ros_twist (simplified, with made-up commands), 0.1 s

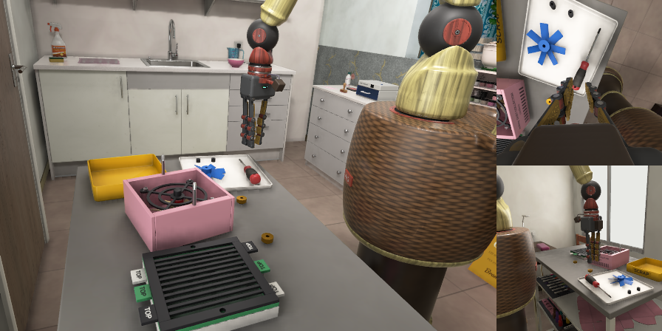R 455 -114 131, 1 0 -100, -77 -64 -1, 27. Camera 510 848 434, -4 -93 -37, -100 2 7

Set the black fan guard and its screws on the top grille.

twist: {linear: {x: 0.078, y: 0.107, z: 0.108}, angular: {x: 0.04, y: -0.02, z: 1.30}}
gripper: {position: 0.027}
